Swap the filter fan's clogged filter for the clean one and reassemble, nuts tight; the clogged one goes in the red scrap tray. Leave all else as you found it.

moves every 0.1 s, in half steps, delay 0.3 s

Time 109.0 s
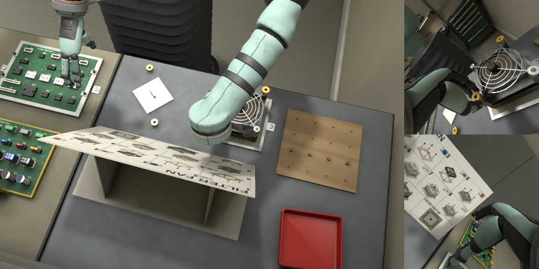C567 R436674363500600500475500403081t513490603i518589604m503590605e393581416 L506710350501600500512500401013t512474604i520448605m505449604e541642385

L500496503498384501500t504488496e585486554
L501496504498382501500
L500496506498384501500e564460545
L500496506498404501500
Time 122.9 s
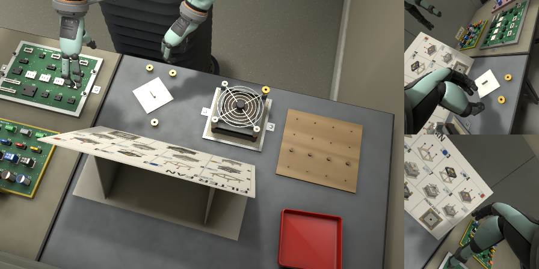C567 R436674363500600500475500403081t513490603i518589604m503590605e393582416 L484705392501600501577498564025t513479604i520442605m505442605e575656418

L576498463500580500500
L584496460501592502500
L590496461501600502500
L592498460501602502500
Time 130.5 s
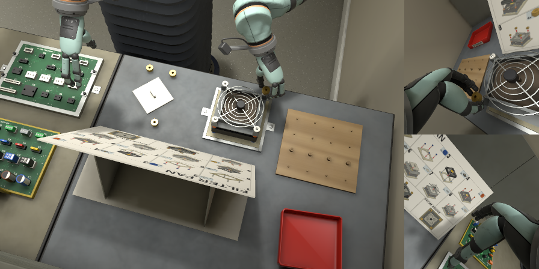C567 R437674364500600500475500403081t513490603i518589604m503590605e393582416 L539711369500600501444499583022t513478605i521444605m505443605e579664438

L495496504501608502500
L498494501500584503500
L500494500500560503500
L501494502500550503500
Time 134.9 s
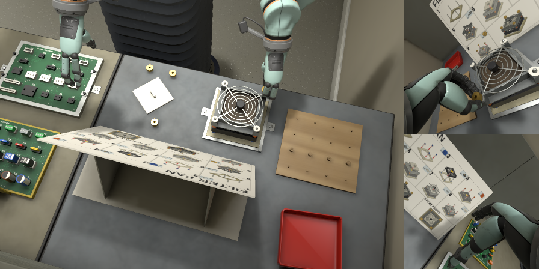C567 R436674364500600500475500403081t513490603i518589604m503590605e393582416 L539710369499600502485498599013t513474604i520449605m506450605e589646442

L496496501499416498500t499500500i500499500m500499500
L494494500499426498500t499501500m500498500e360610498
L497496503500470497500t500501500i500498500m500498500e411566509
L497498505500542497500t501501500i500497500m500498500e548468514
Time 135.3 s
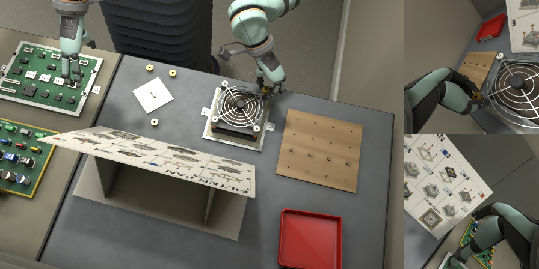C567 R436674363500600500475500403081t513490603i518589604m503590605e393582416 L539710369498600500419499559014t513475604i520449605m505450605e573673439

L500498503499592498500t501503500i500497500m500498500
L501498504500610500500t501502500m500498500
L500496503500614500500t500501500i500498500m500498500
L497496503501614502500m500498500
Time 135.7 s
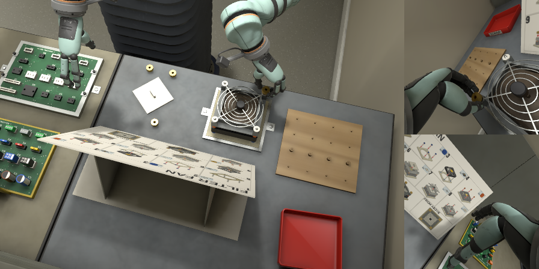C567 R436674363500600500475500403081t513490603i518589604m503590605e393582416 L538710369500600500420500560019t512477605i520446606m506446605e562683440

L494494502501614502500
L493494504500614503500
L495494504500600503500
L500494500500578503500
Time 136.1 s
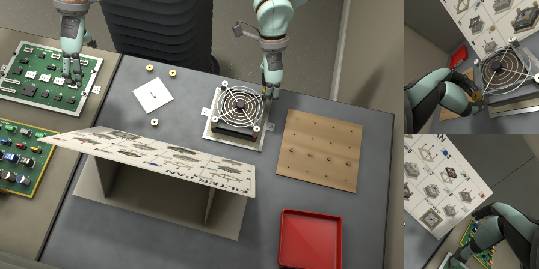C567 R437674364500600500475500403081t513490603i518589604m503590605e393582416 L539711369501600501492499600022t513479605i520444606m506444605e586654444

L503496500500564503500
L503494500498558501500
L503494500499562498500e497508490
L498494501500572500500
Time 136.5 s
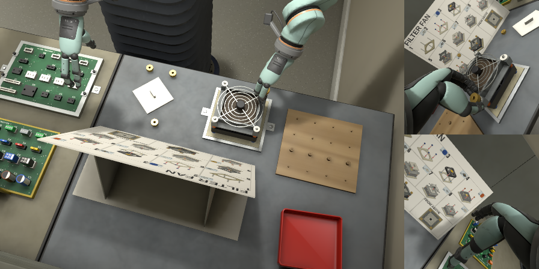C567 R436674363500600500475500403081t513490603i518589604m503590605e393582416 L538711369501600501558499582023t513479605i520443606m506444605e591629437

L495494504500580503500
L495494504500592503500
L497496503500604500500
L496498501500610500500
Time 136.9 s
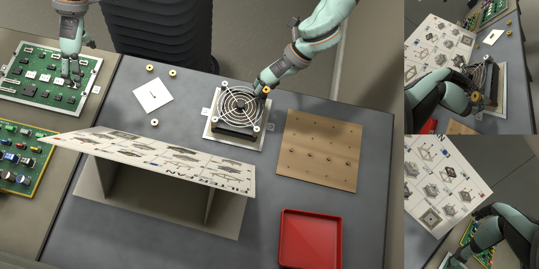C567 R436674364500600500475500403081t513490603i518589604m503590605e393582416 L539710369501600501590499544023t513479605i520443606m506444605e590629433

L496498501502610499500
L497496503500610497500
L498496504500612497500t500497500i500503500m500502500
L500496503500612497500t500494500i500506500m500505500
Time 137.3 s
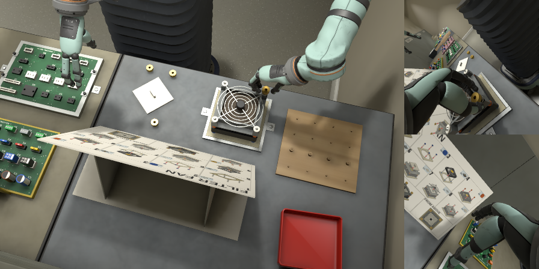C567 R436674363500600500475500403081t513490603i518589604m503590605e393582416 L538710369499600500594501467023t513479605i520443606m506444605e585642425

L500496503500606497500m500505500
L500496503500568497500t500499500i500506500m500505500
L498496501500524497500i500506500m500505500
Lt500495499i499503499m500501499
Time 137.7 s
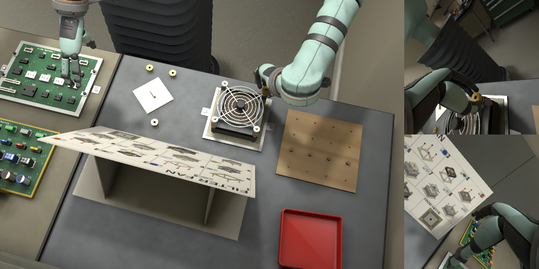C567 R436674363500600500475500403081t513490603i518589604m503590605e393581416 L538710369499600500538500408017t513476605i520447606m506447605e575646411

L500496503499500498500t500489497i499504498m500503498
Lt501484495i498506497m499505497
L500498503499494498500t501484495i498507497
L500498503499458498500i498508497m500506497
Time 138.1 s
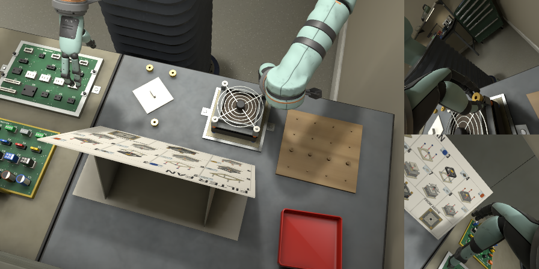C567 R436674364500600500475500403081t513490603i518589604m503590605e393581416 L538710369500600500519500402015t513476605i521449606m506449606e571646407

L498498504500414500500
L498496504500394500500t502486496
L500496503500390500500
L500498503500388500500
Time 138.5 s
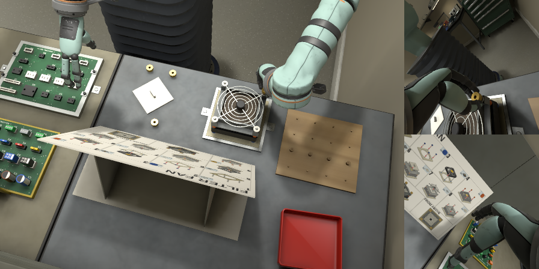C567 R436674363500600500475500403081t513490603i518589604m503590605e393581416 L538710369500600500540500409013t512474604i520449605m505449605e573646408

L500498503500388500500
L500496503498390501500e541458565
L500496503497392500500
L500496503499402498500t504485496
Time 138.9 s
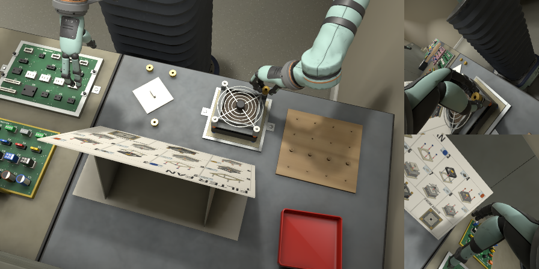C567 R436674364500600500475500403081t513490603i518589604m503590605e393581416 L538710369501600501595499469013t512474604i520449605m506449605e582643421

L500498503500412500500
L500498503498420501500
L498498504498432501500
L494498505500442503500e505510519
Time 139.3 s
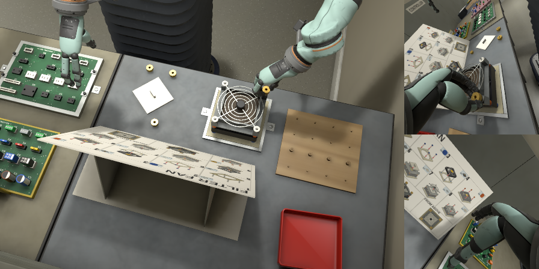C567 R436674364500600500475500403081t513490603i518589604m503590605e393581416 L539710369502600501589498545013t512474605i520449605m506448605e589632432

L494498505498446501500e510560546
L498498504499436498500e506590557
L500498503499414498500
L500496503499396498500
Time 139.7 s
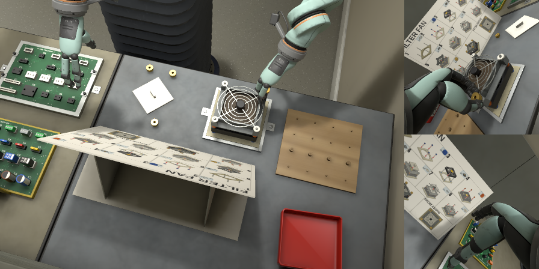C567 R436674363500600500475500403081t513490603i518589604m503590605e393581416 L538710369500600502557499582013t513474605i520450605m506449605e591625434

L500496503499388498500
L501498502499388498500
L501496502499388498500
L498496501499388498500t501490497i499505498m499504498
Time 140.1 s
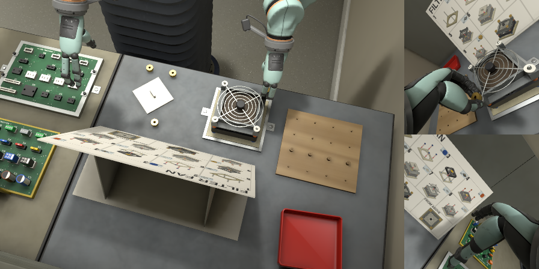C567 R436674364500600500475500403081t513490603i518589604m503590605e393582416 L538710369499600501493499600013t513474605i520449605m506448605e589648445

L498496501500390497500t500497500i500501500m500501500
L497496503502418499500t499500500i500499500m500499500e338612490
L497496503500502497500t500500499i500498500m501497500e486510502
L497498503502578496500t501501499i500497500m500497500e631408507
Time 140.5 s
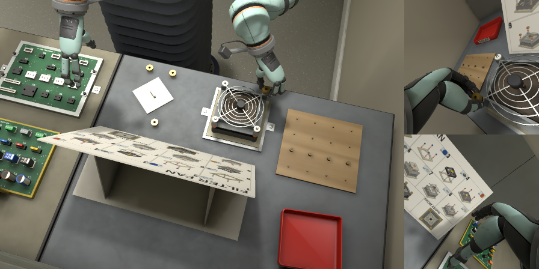C567 R436674364500600500475500403081t513490603i518589604m503590605e393582416 L539710369498600499420499560014t514475605i520450605m505449604e571676442

L500498506502608499500t501502500i500497500m500497500
L501498507503614500500t500503500i500496500
L498496504503614500500t500503500m500499500
L494496502501614502500t500501500
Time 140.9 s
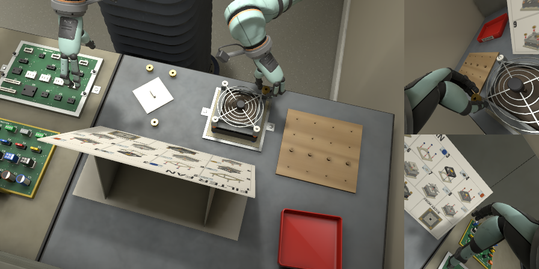C567 R436674363500600500475500403081t513490603i518589604m503590605e393581416 L538710369500600500429500571018t514477605i520447605m506446605e567680442

L493496504501614502500t499500500i500499500
L495496504500608503500t499499500m500499500
L500496503500588503500
L501494502498570501500
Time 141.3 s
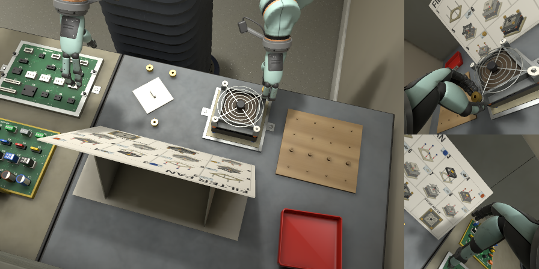C567 R436674364500600500475500403081t513490603i518589604m503590605e393582416 L538711369500600502507498600023t514480605i520444605m506444605e588652445

L503494500500564500500
L504494499500568500500e493502480
L500494500498578501500
L495496504500588503500
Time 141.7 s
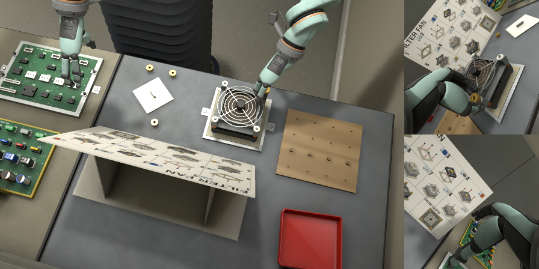C567 R436674363500600500475500403081t513490603i518589604m503590605e393582416 L538711369501600501565499576023t513479605i520444605m506443605e591628436

L497496503501598502500
L497496503500606500500
L497496503500610500500
L497496503502612499500
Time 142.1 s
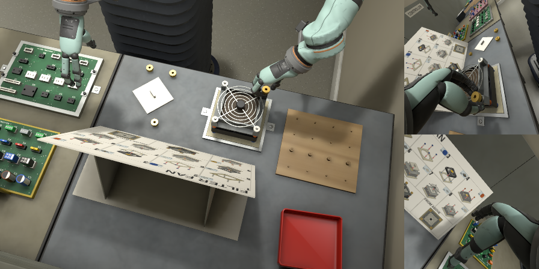C567 R436674364500600500475500403081t513490603i518589604m503590605e393581416 L539710369501600501597499525023t513479605i520444605m506443605e589634433

L497496503500612497500
L497496503500610497500t500495499i500503500m500503500
L500496503500610497500t500493499i500505500m500505500
L500496503499600498500t500494500
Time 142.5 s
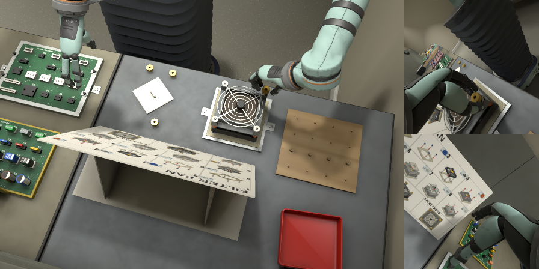C567 R436674363500600500475500403081t513490603i518589604m503590605e393581416 L538710369500600500583500445023t513479605i520444605m506443605e582644420

L498496501500560497500t500501500i500505500m500505500
L498496501500520497500t499500500i500501500m499500500
L500496503t499494498i499503499m499502499
L500496503499500498500t500488497i499505498m499504498
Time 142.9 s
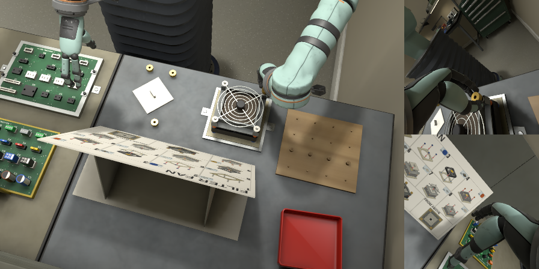C567 R436674363500600500475500403081t513490603i518589604m503590605e393581416 L538710369499600500523500403016t514475605i520447605m506447605e572647408

Lt501485496i499506498m500506498
L498496501499490498500
L498496504499450498500i499507498m500506498
L498496504500410500500
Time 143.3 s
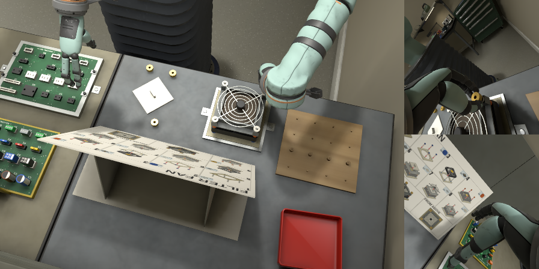C567 R436674364500600500475500403081t513490603i518589604m503590605e393581416 L539710369500600500519500402014t513475604i520448605m505448605e571647407

L498496504500392500500
L498496504500388500500
L498498501500390500500
L498498501500390500500
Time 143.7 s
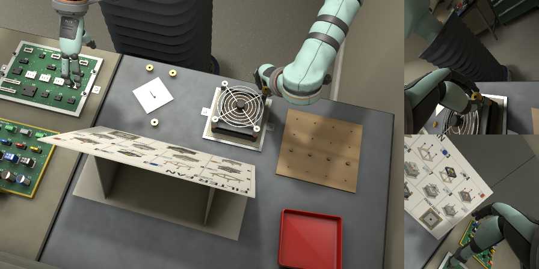C567 R436674363500600500475500403081t513490603i518589604m503590605e393581416 L538710369501600500561499421013t513474605i520449605m505448605e575646411

L498496501498390501500
L498496501498392501500
L500496503498402501500t502486495
L500498503499410498500
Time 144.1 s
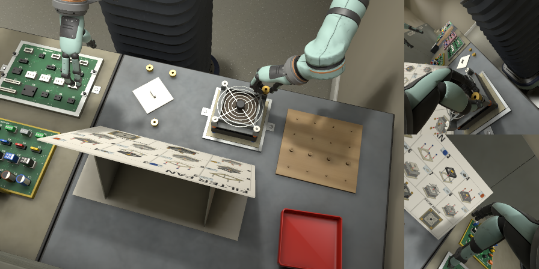C567 R436674364500600500475500403081t513490603i518589604m503590605e393581416 L539710369501600501600499494013t512474605i520449605m505448605e585642425

L500498503499420498500
L495498504498432501500e505484512
L494498505500438503500e508546540
L495496504500434500500e505584556
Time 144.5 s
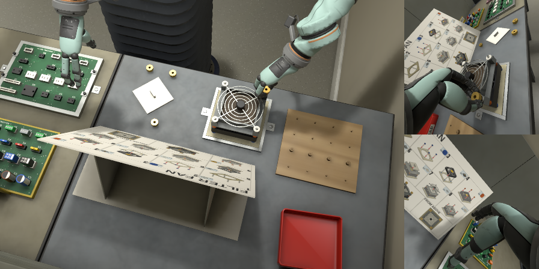C567 R436674364500600500475500403081t513490603i518589604m503590605e393582416 L539710369501600501578498562013t513473604i521449605m505448605e590630434

L500496503499416498500t505486496m500507497
L500496503499396498500
L500496503499388498500
L498496501499388498500
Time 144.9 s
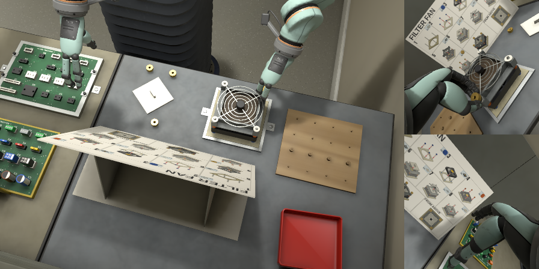C567 R437674363500600500475500403081t513490603i518589604m503590605e393582416 L538710369499600502529499596013t512474604i520449605m505448605e591641444

L498496501499388498500
L498496501500388497500t501490497i499505498m500505498
L498496501500388497500t500496499i499502499m500501499
L496496501500406497500t499500500i500499500m500499500
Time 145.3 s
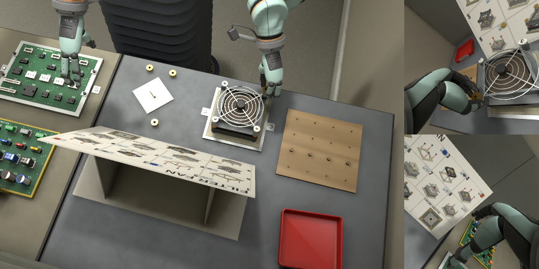C567 R436674364500600500475500403081t513490603i518589604m503590605e393582416 L539710369498600500456499590013t514474604i521449605m506448605e583662446

L496496501503484497500t500500499i500498500m500498500e449530498
L497496503503566497500t501501499i500497500m500497500
L501498504500604497500t501502500i500497500m500498500
L501500507502614499500t500502500i500497500m500497500
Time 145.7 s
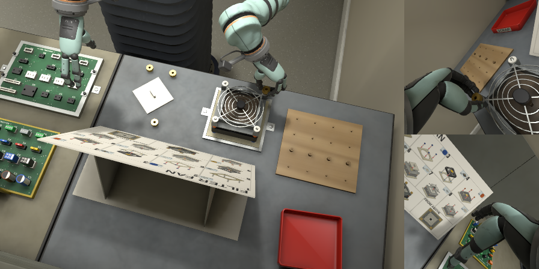C567 R436674363500600500475500403081t513490603i518589604m503590605e393582416 L538710369498600499409499540016t513476605i520448605m506447605e553689442

L498498504501614502500t500502500m500498500
L494496502501614502500t500501500i500498500
L493496504501614502500t499500500
L495496504501610502500
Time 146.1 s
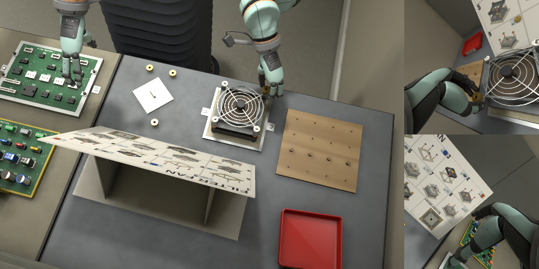C567 R437674364500600500475500403081t513490603i518589604m503590605e393581416 L539710369500600500461500592021t514478604i520445605m506444605e578667445

L498496501501594502500
L502494499498576501500e502410449
L504494499498568501500
L504496499500574500500e493508480
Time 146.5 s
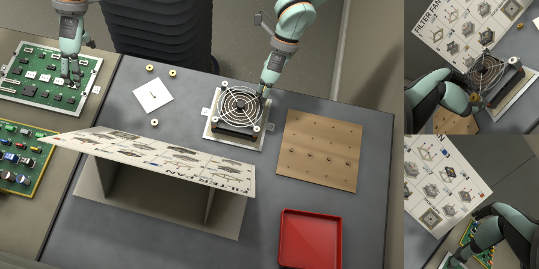C567 R436674363500600500475500403081t513490603i518589604m503590605e393581416 L538710370500600502548498588023t513478604i520443605m506444605e591634440

L500494500500584500500
L495494504501594502500
L495494504501604502500
L497496503500610500500
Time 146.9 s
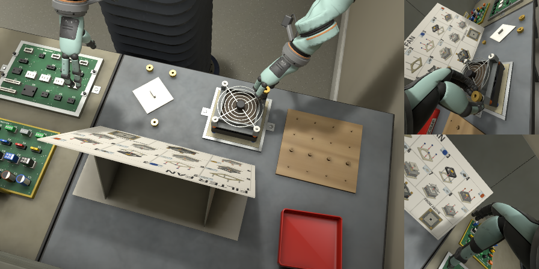C567 R436674363500600500475500403081t513490603i518589604m503590605e393581416 L539710369501600501583498555023t513478604i520443605m506444605e591629435

L497496503500612500500
L496496501500612500500
L497498503500612497500
L500496503500612497500t500496500i500504500m500504500
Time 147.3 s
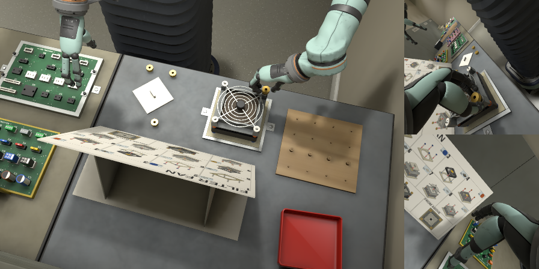C567 R436674364500600500475500403081t513490603i518589604m503590605e393581416 L539710369500600500598500480023t513478604i520443605m506444605e586642427

L500496503500612497500t500495500m500505500
L500496503499594496500i500505500m500505500
L498496501499550496500t499501500i500505500m500505500
L498496501500514497500i500505500m499500500
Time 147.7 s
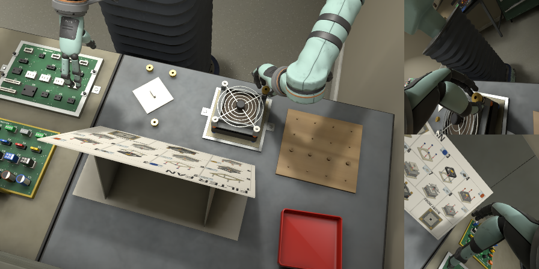C567 R436674363500600500475500403081t513490603i518589604m503590605e393581416 L538710369499600500550500413020t513477604i520445605m506445605e576647413

Lt499497499i499501499m500501499
Lt500491498i499503499m500503498
L500498503500482500500t501489497i499504498m500505498
L500498503500440500500
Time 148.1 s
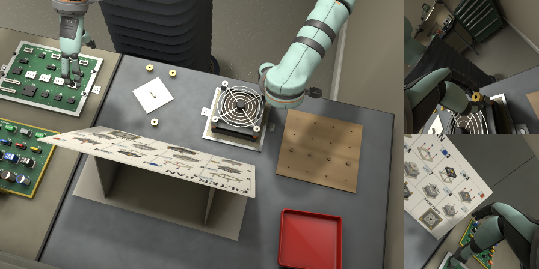C567 R436674364500600500475500403081t513490603i518589604m503590605e393581416 L538710369500600500519500402016t513477605i521449606m505448606e571647407

L500498503500404500500t502490497
L501498504500392500500t502489497i498505498m499505498
L500496506499390498500t502488497i498506498m499506498
L498496504499388498500
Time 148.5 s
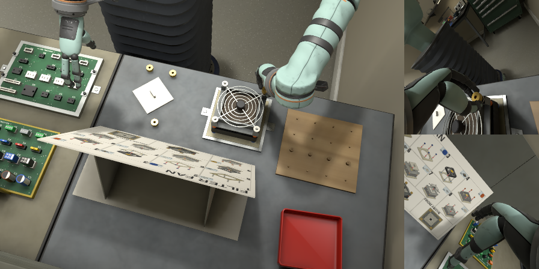C567 R436674363500600500475500403081t513490603i518589604m503590605e393581416 L538710369500600500548500412014t512475604i521449605m506449605e573647409

L500498503498388501500t503487497
L500498503498388501500t503487496
L500496503500392500500
L500498503500400500500
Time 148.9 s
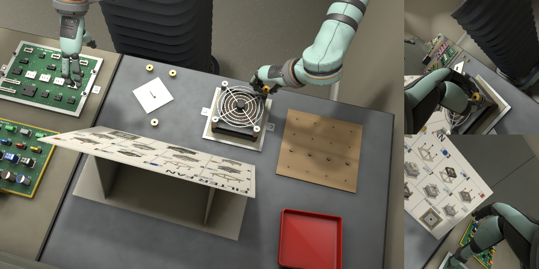C567 R436674364500600500475500403081t513490603i518589604m503590605e393581416 L538710369501600501597499477013t512475604i520449605m505449605e583644423

L500498503497406500500
L498498504497418500500e508454509
L494498505500430503500e507516530
L494498505500432503500t501489497e504576554
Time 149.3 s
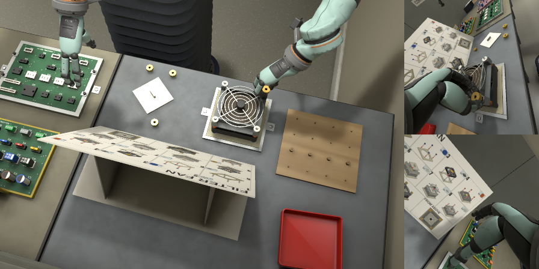C567 R436674364500600500475500403081t513490603i518589604m503590605e393581416 L539710369501600502585498553013t513474604i520448605m504449605e590634434

L498498504499420498500e493612563
L500496503499402498500
L500496503497390500500
L498496501497388497500
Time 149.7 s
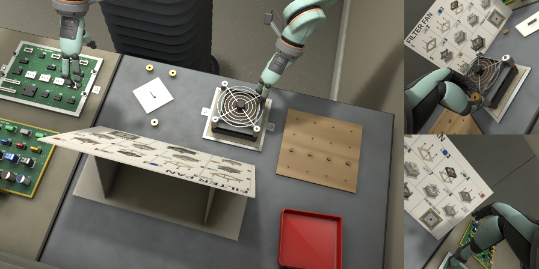C567 R437674363500600500475500403081t513490603i518589604m503590605e393581416 L538710369499600502544498590013t512474604i520449605m504449605e592635441

L500496500499388498500
L500496500499386498500
L498496501500388497500t501494499i500503499m500503499e347638477
L497494500499390496500t500499500i500499500m500499500
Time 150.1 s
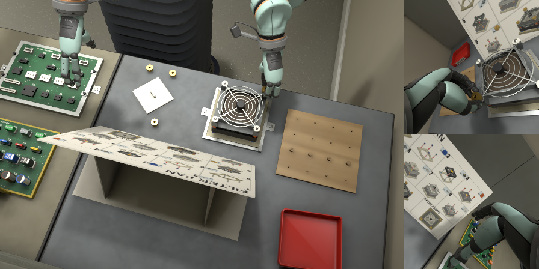C567 R436674364500600500475500403081t513490603i518589604m503590605e393581416 L539710369499600501465499594013t512474604i520448605m504449605e583662447

L497496503499446496500t500500499i500498500m500498500e383566491
L497496503499536496500t500500499i500497500m500497500
L500496503499592498500t500502500i500497500m500498500e665398516
L502498506500610500500t500502500m500498500
